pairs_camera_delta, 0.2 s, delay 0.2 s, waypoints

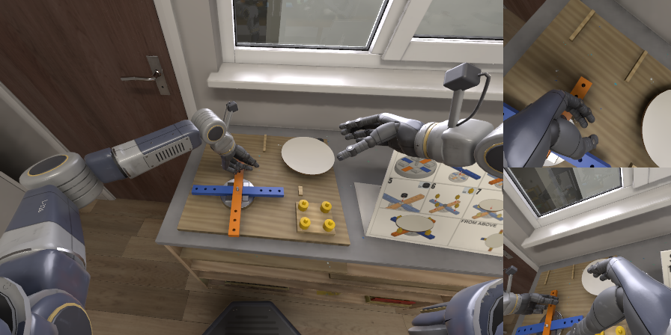R 204 -60 437, -77 23 60, 37 -61 70, 96, tips 15 -12 123, 21 106 124, 4 106 125, -13 107 122, -28 104 102. L 3 -8 673, 78 46 43, 52 -9 -85, 18, tips 15 -30 124, 24 -64 125, 6 -63 125, -10 -40 66, -22 -39 60. Base. Head 0 50. Camera 604, 0 -65 -76

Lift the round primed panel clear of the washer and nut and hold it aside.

R: position x=-1 y=-1 z=+0 rotation rx=+0.4 ry=+0.2 rz=-0.7 | L: position x=+39 y=-14 z=+14 rotation rx=-7.8 ry=-8.2 rz=-13.3 grip=+1 thumb thumb_x=+0 thumb_y=+0 thumb_z=+0 index index_x=+0 index_y=+0 index_z=+0 middle middle_x=+0 middle_y=+0 middle_z=+0 ring ring_x=-1 ring_y=+0 ring_z=+0 little little_x=+0 little_y=+0 little_z=+0 | base forward=+0 left=-1 turn_left=+0.0 | head pan=+0.2 tilt=+0.0
